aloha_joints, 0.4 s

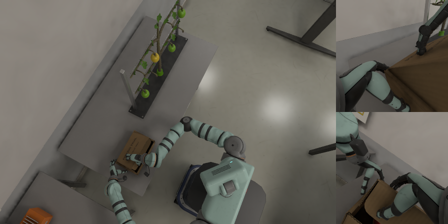R joints 79 24 -61 95 52 -94 115, 582 73 133, 20 25 -95, 98 -1 21, 61, tips 13 1 104, 18 73 105, 4 76 105. L joints 76 51 -71 70 124 -38 18, 650 125 61, -18 -54 -82, -95 32 0, 81, tips 13 10 103, 18 -86 105, 4 -90 106. Torso joints 178. Base. Camera 329 134 1576, 13 -29 -95, -89 -45 1
[1.324, 0.897, -1.247, 1.216, 2.161, -0.667, 0.309, 1.00, 0.013, 0.010, 0.103, 0.018, -0.086, 0.105, 0.004, -0.090, 0.106, 1.386, 0.423, -1.061, 1.661, 0.911, -1.647, 2.005, 0.76, 0.013, 0.001, 0.104, 0.018, 0.073, 0.105, 0.004, 0.076, 0.105, 0.178, 0.000, 0.000, 0.000]

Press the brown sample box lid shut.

[1.324, 0.899, -1.247, 1.220, 2.160, -0.666, 0.309, 1.00, 0.013, 0.010, 0.103, 0.017, -0.076, 0.107, 0.004, -0.090, 0.106, 1.386, 0.422, -1.060, 1.655, 0.917, -1.644, 2.002, 0.57, 0.014, 0.009, 0.105, 0.018, 0.070, 0.105, 0.003, 0.073, 0.105, 0.178, 0.000, 0.000, 0.000]
